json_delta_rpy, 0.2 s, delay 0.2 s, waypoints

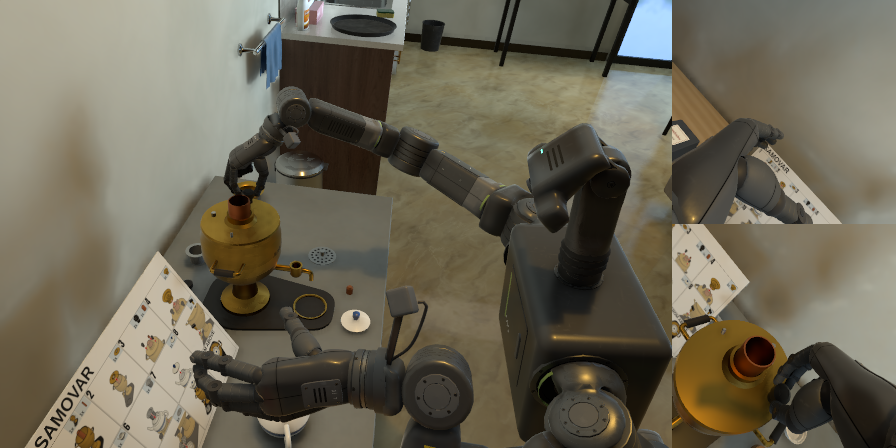R 656 -313 288, 0 0 -100, 93 36 0, 19, tips 15 29 124, 24 63 125, 6 65 125, -10 42 56, -22 42 51. L 491 242 465, 73 -64 -24, -66 -75 -1, 96, tips 15 12 123, 21 -106 124, 4 -106 125, -13 -107 122, -28 -104 102. Base. Camera 362 611 921, 8 -80 -60, -99 -14 6

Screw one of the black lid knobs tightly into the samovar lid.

{"right": {"position": {"x": 0.0, "y": -0.2, "z": -0.4}, "rotation": {"roll": -0.5, "pitch": 0.1, "yaw": -44.4}, "grip": 0.05, "thumb": {"thumb_x": 3.0, "thumb_y": 21.0, "thumb_z": -7.0}, "index": {"index_x": -2.3, "index_y": -10.3, "index_z": -3.7}, "middle": {"middle_x": -0.4, "middle_y": -10.6, "middle_z": -3.9}, "ring": {"ring_x": -0.2, "ring_y": 0.3, "ring_z": -0.4}, "little": {"little_x": 0.7, "little_y": -0.9, "little_z": 0.8}}, "left": {"position": {"x": 0.1, "y": -1.0, "z": 0.1}, "rotation": {"roll": -0.1, "pitch": 0.2, "yaw": 0.2}}, "base": {"forward": 0.3, "left": -0.5, "turn_left": 0.0}}
